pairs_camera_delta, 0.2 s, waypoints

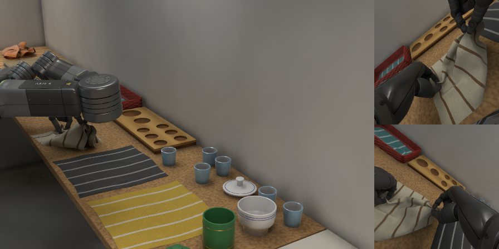R -322 -12 1485, -6 90 43, 82 -20 53, 0, tips 18 41 123, 19 55 124, 7 45 62, -10 43 56, -22 42 51. L -421 19 1613, 4 96 26, -91 14 -39, 0, tips 16 -43 123, 16 -57 124, 7 -45 63, -10 -42 56, -22 -42 51. Base. Camera 602, 0 -94 -35

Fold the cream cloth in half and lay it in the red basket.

R: position x=+4 y=-10 z=-2 rotation rx=+0.1 ry=-0.3 rz=+0.1 grip=+1 thumb thumb_x=+0 thumb_y=+16 thumb_z=-7 index index_x=+0 index_y=-15 index_z=-7 middle middle_x=+0 middle_y=+0 middle_z=+0 ring ring_x=-1 ring_y=+0 ring_z=+1 little little_x=+0 little_y=+0 little_z=+0 | L: position x=+0 y=-20 z=-2 rotation rx=+0.2 ry=+0.2 rz=-0.4 thumb thumb_x=+2 thumb_y=-25 thumb_z=-12 index index_x=+4 index_y=+23 index_z=-11 middle middle_x=+0 middle_y=+0 middle_z=+0 ring ring_x=+0 ring_y=-1 ring_z=+0 little little_x=+0 little_y=+0 little_z=+0 | base forward=+0 left=+0 turn_left=+0.0
